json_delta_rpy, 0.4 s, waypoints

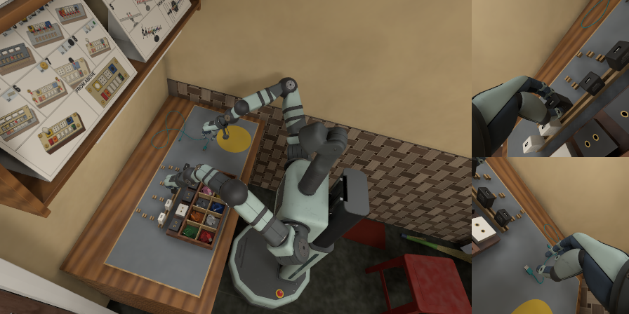R 503 -286 161, 1 1 -100, 100 -1 1, 11, tips 13 23 104, 13 57 105, 5 36 62, -8 33 56. L 587 -7 103, 0 -1 -100, -100 10 0, 17, tips 13 -24 104, 20 -53 105, 5 -53 105, -8 -34 50. Base. Camera 292 559 1224, 4 -59 -81, -97 -21 10

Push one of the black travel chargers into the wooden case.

{"right": {"position": {"x": -0.1, "y": 0.0, "z": 0.0}, "grip": 0.15, "thumb": {"thumb_x": 0.2, "thumb_y": 0.1, "thumb_z": 0.0}, "index": {"index_x": -0.2, "index_y": 0.5, "index_z": -0.1}, "middle": {"middle_x": -0.4, "middle_y": 0.2, "middle_z": -0.7}, "ring": {"ring_x": 0.0, "ring_y": 0.0, "ring_z": 0.1}}, "left": {"position": {"x": -21.0, "y": 60.6, "z": 29.7}, "rotation": {"roll": 0.1, "pitch": 0.1, "yaw": 0.5}, "grip": 0.03, "thumb": {"thumb_x": 1.8, "thumb_y": -16.3, "thumb_z": -5.3}, "index": {"index_x": -1.5, "index_y": 9.7, "index_z": -3.0}, "middle": {"middle_x": -0.4, "middle_y": 7.9, "middle_z": -3.1}, "ring": {"ring_x": 0.0, "ring_y": -1.0, "ring_z": -1.7}}}
